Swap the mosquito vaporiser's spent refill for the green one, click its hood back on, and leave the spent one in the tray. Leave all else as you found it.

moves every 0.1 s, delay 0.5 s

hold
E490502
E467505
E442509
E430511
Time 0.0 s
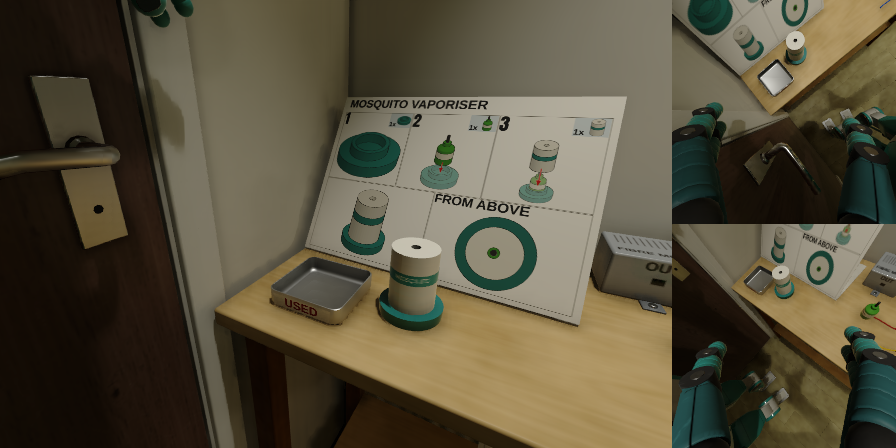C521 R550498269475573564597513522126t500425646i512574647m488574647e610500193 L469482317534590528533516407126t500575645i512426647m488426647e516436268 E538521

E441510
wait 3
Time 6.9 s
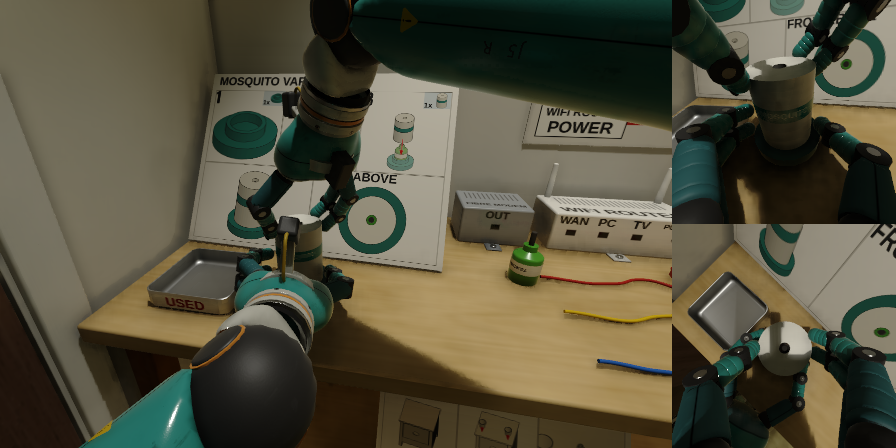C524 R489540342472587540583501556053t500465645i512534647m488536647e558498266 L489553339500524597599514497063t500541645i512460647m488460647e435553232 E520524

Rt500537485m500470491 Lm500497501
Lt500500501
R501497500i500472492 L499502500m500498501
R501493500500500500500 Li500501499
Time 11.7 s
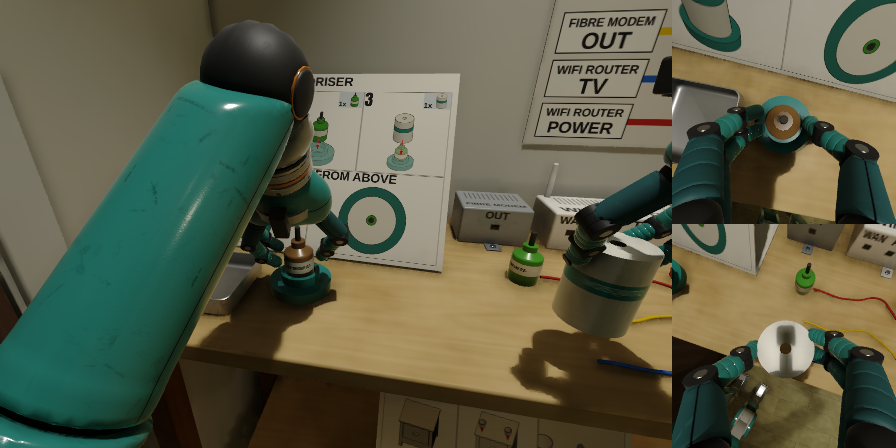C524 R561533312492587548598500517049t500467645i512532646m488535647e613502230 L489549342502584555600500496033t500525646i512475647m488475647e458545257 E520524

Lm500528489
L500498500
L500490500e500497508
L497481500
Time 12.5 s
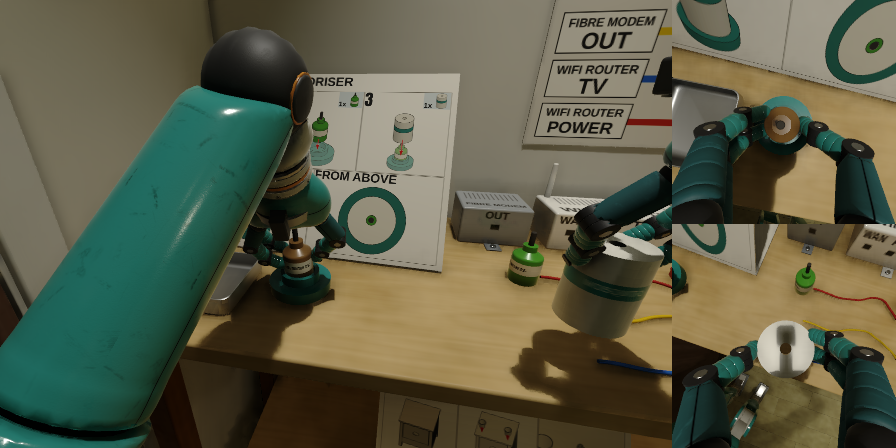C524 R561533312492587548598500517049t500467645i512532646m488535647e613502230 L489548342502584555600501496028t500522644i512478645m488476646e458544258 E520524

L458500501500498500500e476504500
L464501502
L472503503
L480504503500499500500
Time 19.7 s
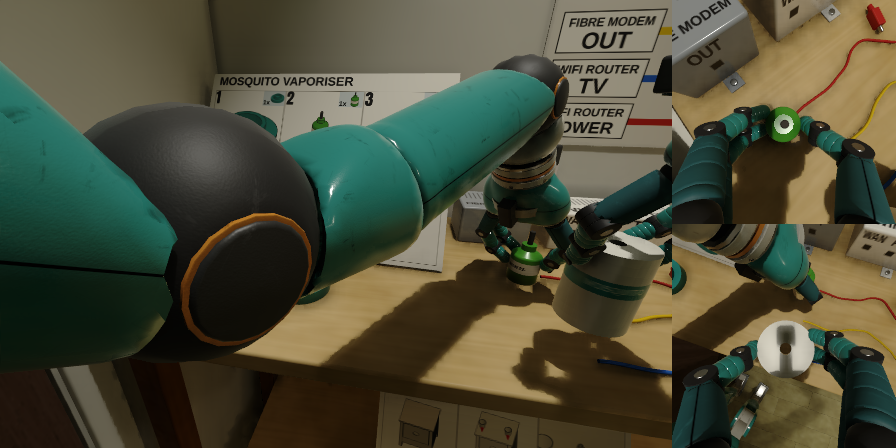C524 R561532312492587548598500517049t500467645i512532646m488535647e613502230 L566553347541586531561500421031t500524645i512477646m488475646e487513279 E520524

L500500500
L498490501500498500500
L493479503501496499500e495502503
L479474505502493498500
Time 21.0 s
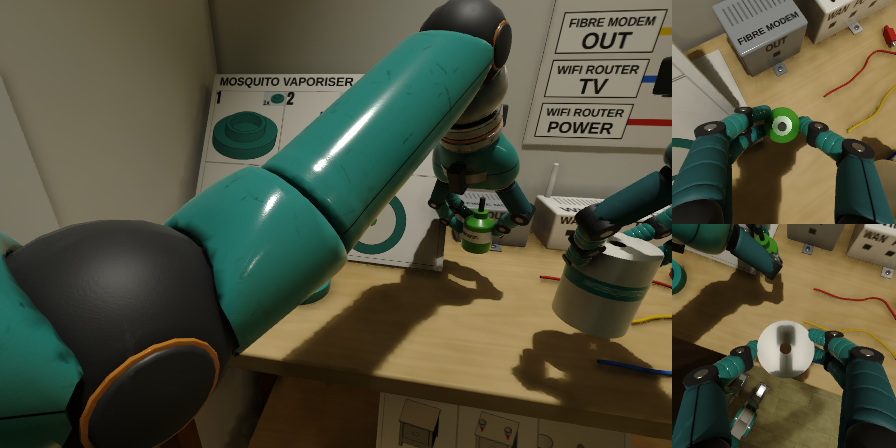C524 R561533312492587548598500517049t500467645i512532646m488535647e613502230 L543541349538583541573500431028t500522644i512478645m488476646e474528275 E520524

L449503495501494499500e472516487
L452504494501493499500
L458505493501494499500
L466506493501494499500
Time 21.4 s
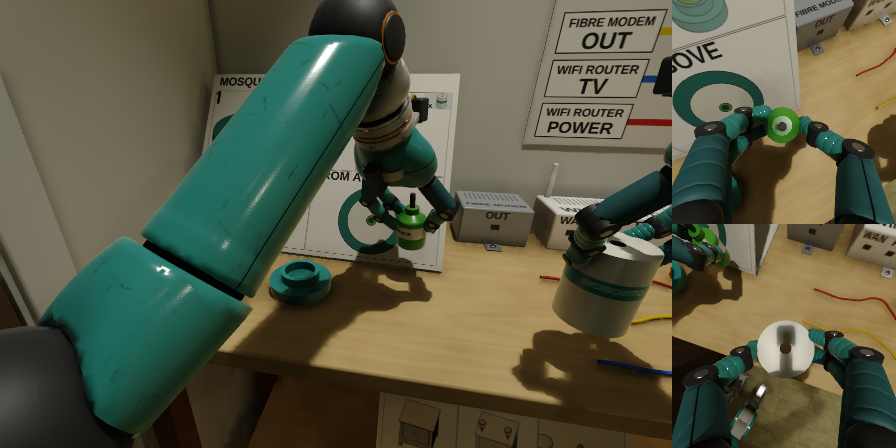C524 R561532312492587548598500517049t500467645i512532646m488535647e613502230 L520540347536581546578501438028t500522644i512478645m488476646e462537270 E520524

L476506493502494499500
L484506494502494499500
L492504496
hold
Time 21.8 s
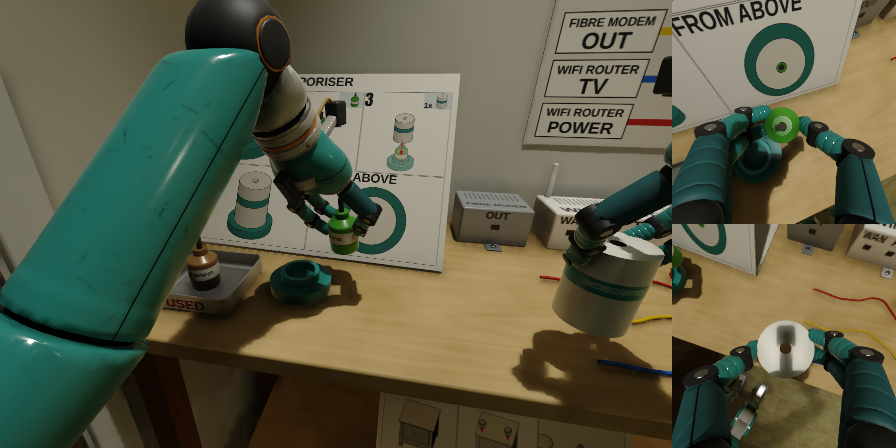C524 R561532312492587548598500517049t500467645i512532646m488535647e613502230 L498541345533580551584500445028t500522644i512478645m488476646e451544263 E520524

hold
hold
L500500500
hold
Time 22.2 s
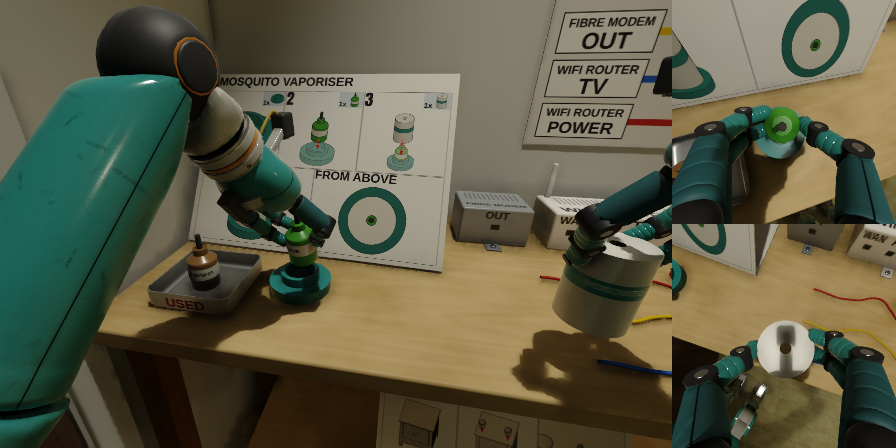C524 R561533312492587548598500517049t500467645i512532646m488535647e613502230 L489543342530578555588500452028t500522644i512478645m488476646e447547257 E520524

hold
L501501500499500501500
L501503500496500502500
L501505500496500502500
L501506500
L500505499
L498503497
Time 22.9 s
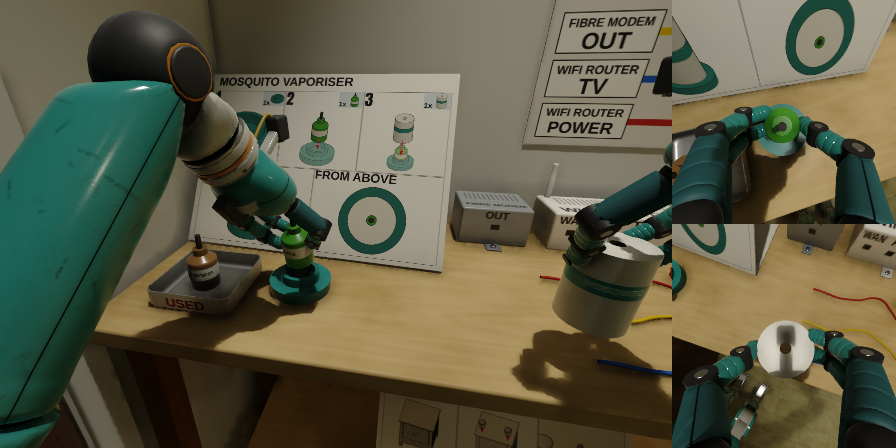C524 R561533312492587548598500517049t500467645i512532646m488535647e613502230 L489544342530578555588500452028t500522644i512478645m488476646e447547257 E520524

L498502496499500501500
L500502499495500503500
L502503503491500505500
L503503505490500505500
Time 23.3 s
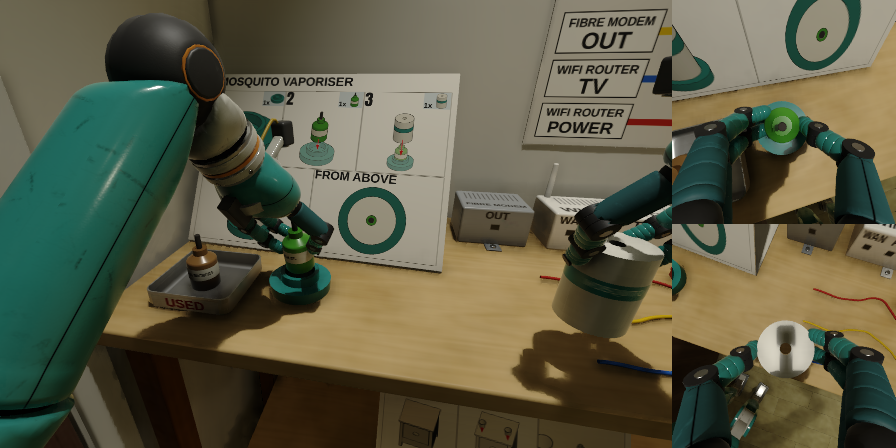C524 R561533312492587548598500517049t500467645i512532646m488535647e613502230 L489546342528581552588500453028t500522644i512478645m488476646e448546258 E520524

L502504503494500503500
L501504501
L500504500
hold
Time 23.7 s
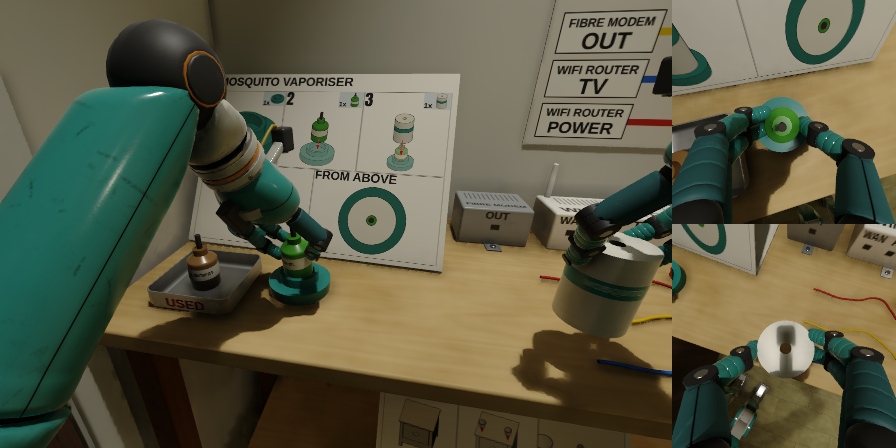C524 R561532312492587548598500517049t500467645i512532646m488535647e613502230 L489547341526584548588500453028t500522644i512478645m488476646e449545261 E520524

hold
Lt500476490i500519494m500522493
Lt500491497i500507498m500508498
Lt500501500i500499500m500499500
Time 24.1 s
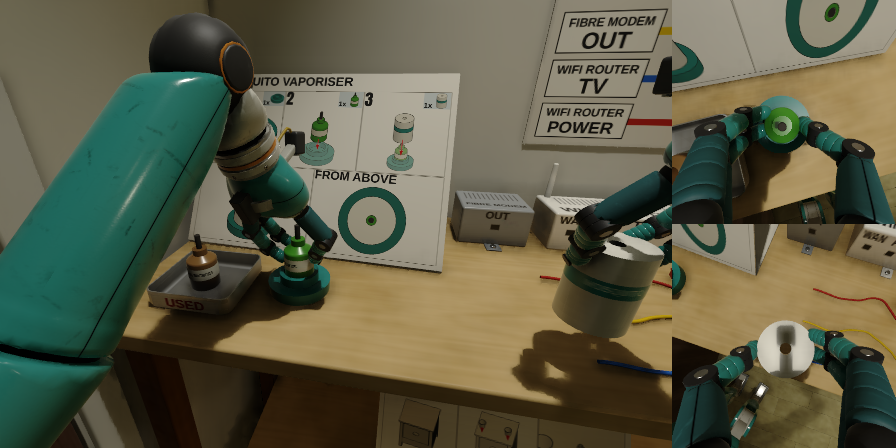C524 R561533312492587548598500517049t500467645i512532646m488535647e613502230 L489549342522588542588500453028t500522644i512478645m488476646e450544264 E520524

Lt500502500i500498500m500498500
Lt500503500i500497500m500497500
Lt500503500i500497500m500497500
hold
Lt500502500i500497500m500499500
L500498500t500505500i500495500m500497500
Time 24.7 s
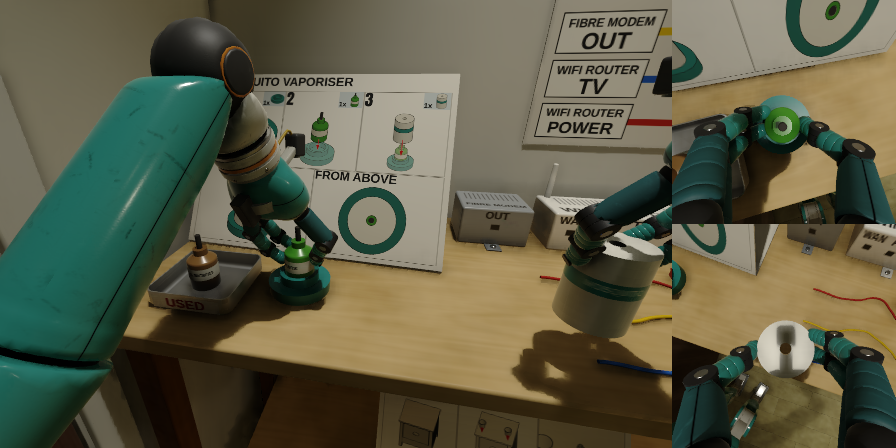C524 R561533312492587548598500517049t500467645i512532646m488535647e613502230 L489549342522588542588500453031t500524644i512477646m488474646e450544264 E520524

L497487496t500509501i500491501m500493501
R499499501 L495475491500499500500
R490498504500499501500 L494476488503496500500m500495500
R480497508500497501500 L495483487506494499500
R468494514499495501500 L495490484508492498500t500501500e495509482
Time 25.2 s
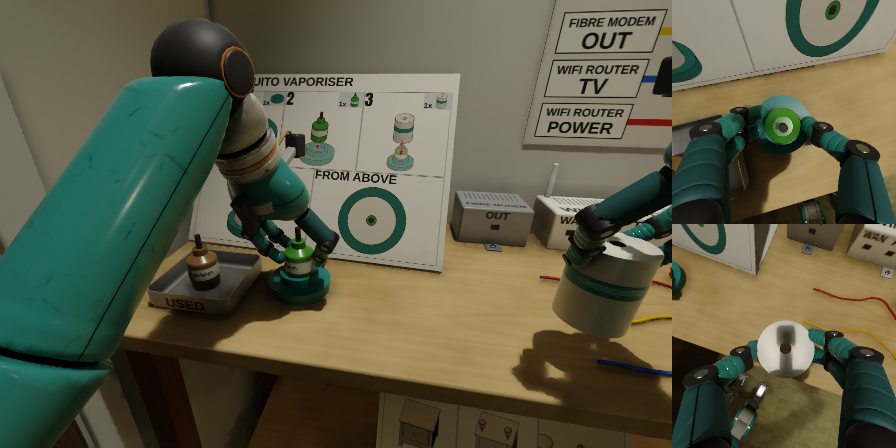C524 R561533312492587548598500517049t500467645i512532646m488535647e613502230 L489549342522588542588500453039t500528644i512473646m488471646e450544264 E520524

R459490518499494501500 L495494482509490498500t500501500i500499500e494511476
R454488520499493501500 L496498481510490498500e495512471
R453487521499493501500 L497501480510490498500
R454487521500494501500 L497504480509490498500
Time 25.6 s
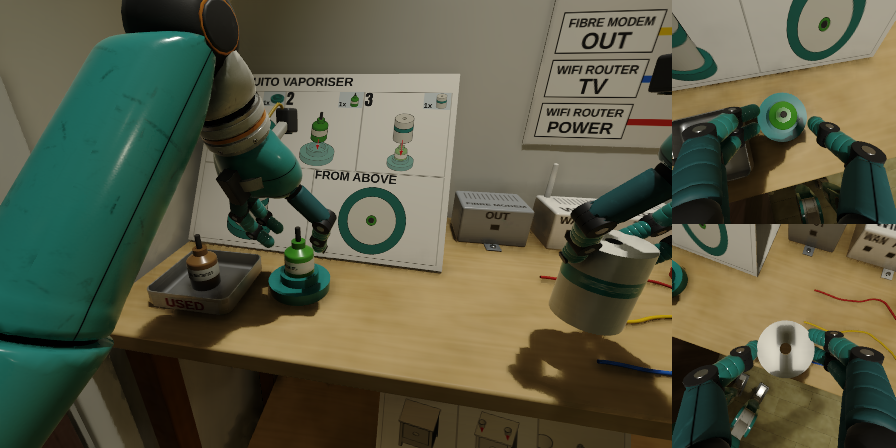C524 R558532313490587548598501519049t500467645i512532646m488535647e611502233 L487540338521586546590501456054t500536645i512465647m488465647e451544263 E520524

R453487520500494501500 L498506480509490498500
R453487520499494501500 L498508479509490498500
R453487520499494501500e461489525 L498509477510490498500
R453488521499493502500 L498510476511490498500
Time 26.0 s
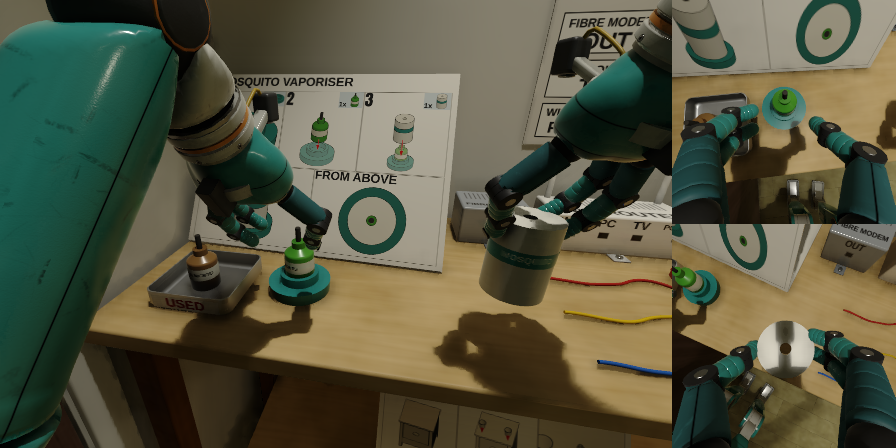C524 R540528321485588545596503528049t500467645i512532646m488535647e599500248 L485538330516578560595503469055t500537645i512464647m488464646e448549251 E520524

R454490520499493502500 L497509476511489498500e486501457
R460493518500493501500 L498506479509490497500e488499465
R466498516500493501500 L498504484507493498500
R469509515499491502500 L499503491504496499500
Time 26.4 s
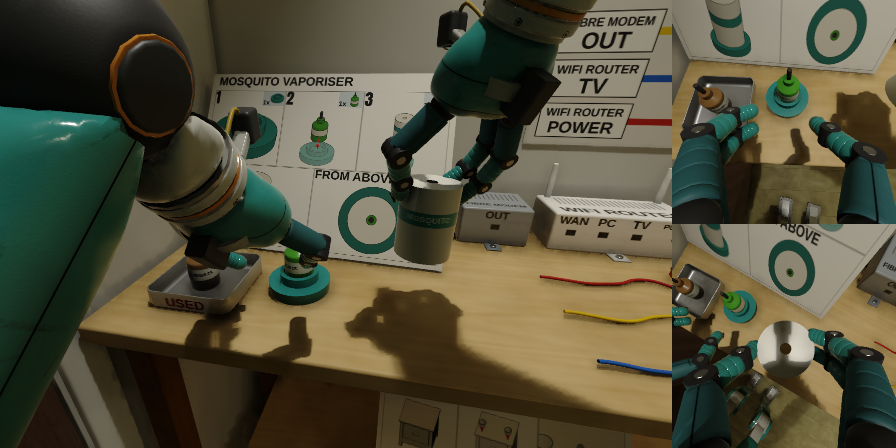C524 R519522330479588542593504537049t500467645i512532646m488535647e582494261 L484540321509568572599503485056t500537645i512464647m488464646e445552233 E520524

R472520513499490503500
R483530508499493502500
R495533503 L500500500
R500529500
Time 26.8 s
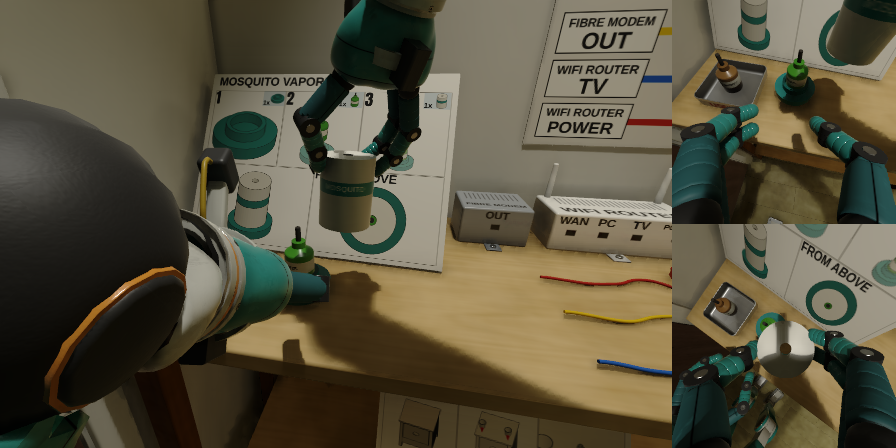C524 R500519338474589538588507546049t500467645i512532646m488535647e566488268 L483544312500557582600500500056t500537645i512464647m488464646e440552217 E520524

R501521499501500500500
R500511499
R500503500
hold
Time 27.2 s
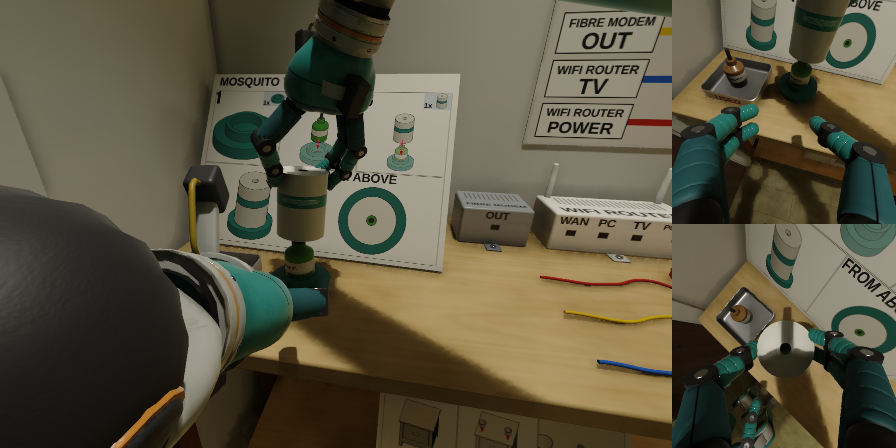C524 R490529343467589532582510556049t500467645i512532646m488535647e558491268 L483544311498555584600500502056t500537645i512464647m488464646e440552216 E520524

hold
hold
hold
R500500500
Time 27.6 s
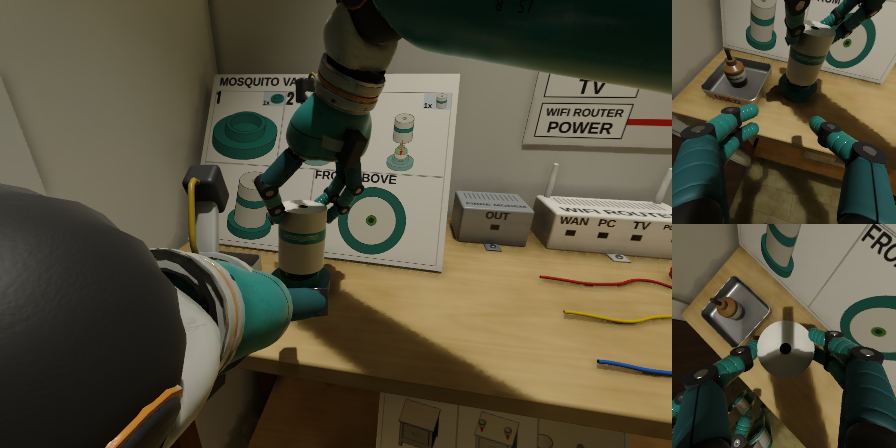C524 R490536343467588533582510556049t500467645i512532646m488535647e558494267 L483544310498555584600500502056t500537645i512464647m488464646e440552216 E520524

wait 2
R500501500
R501503501501500500500
R501505501
R501506501
R499505500
R497502498
R495501497e497505499
R495501497
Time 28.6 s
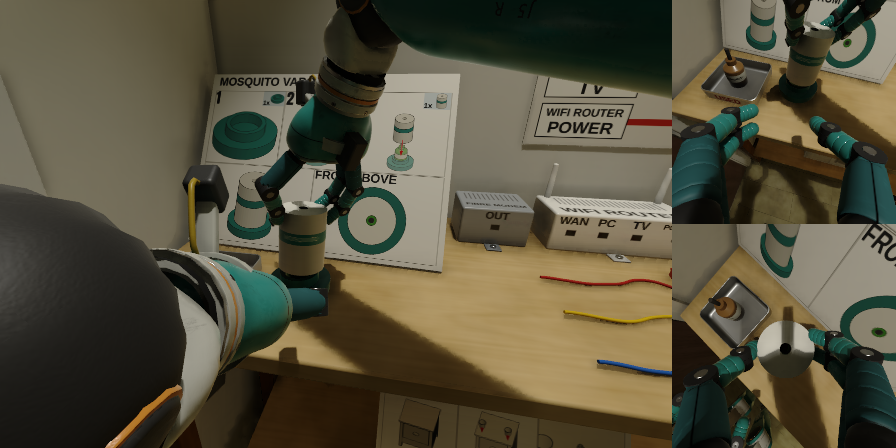C524 R491537343467588534582509556049t500467645i512532646m488535647e558495267 L483544310498555584600500502056t500537645i512464647m488464646e440552216 E520524

R496503497501500498500
R496504497503500496500
R496505497504500495500
R497505498503500496500
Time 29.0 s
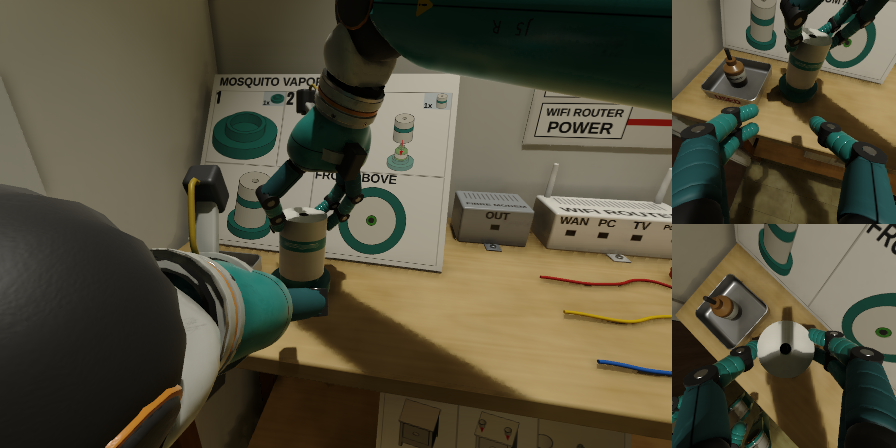C524 R490539343467588534582509556049t500467645i512532646m488535647e557496266 L483544310498555584600500502056t500537645i512464647m488464646e440552216 E520524

R499505499501500498500
R500505500500500499500
R500508500
R500510500
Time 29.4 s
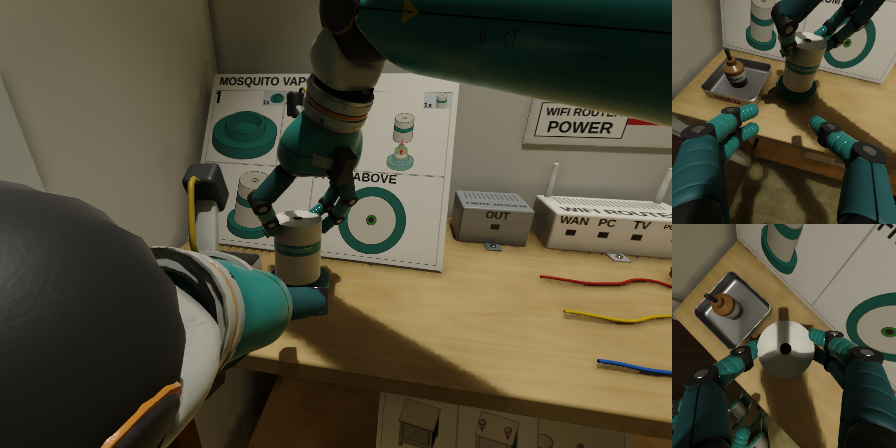C524 R488540342471588536583504556049t500467645i512532646m488535647e557497266 L483544310498555584600500502056t500537645i512464647m488464646e440552216 E520524

R501512500
R501514500
R501516500t500536486m500470492
R501518500
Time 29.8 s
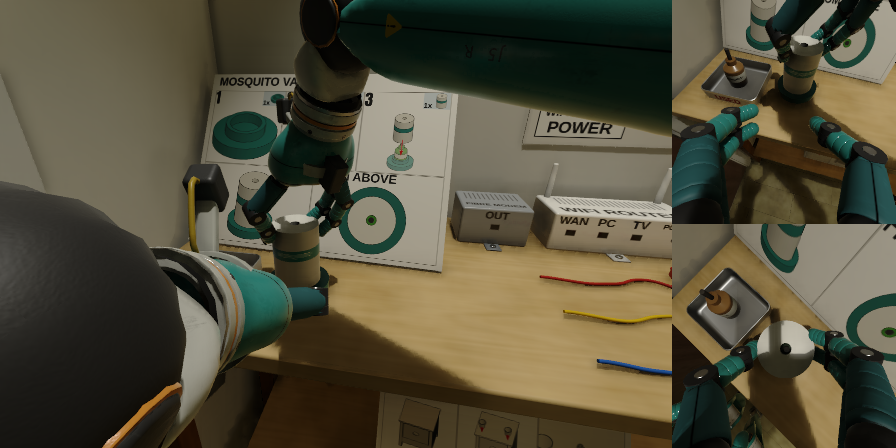C524 R488541341473588539583500556049t500467645i512532646m488535646e556497266 L483544310498555584600500502056t500537645i512464647m488464646e440552216 E520524

R500501501 L499501502
hold
R500502502500500500500
R501502500 L501498500
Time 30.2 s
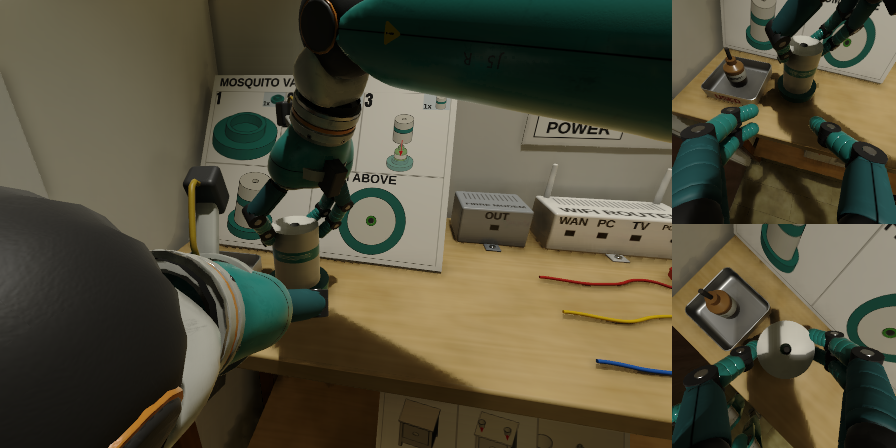C524 R488542342473588540582500557049t500467645i512532646m488535646e556498266 L483544310498555584600500502056t500537645i512464647m488464646e440552216 E520524

hold
hold
R500499501498500500500
R501497501
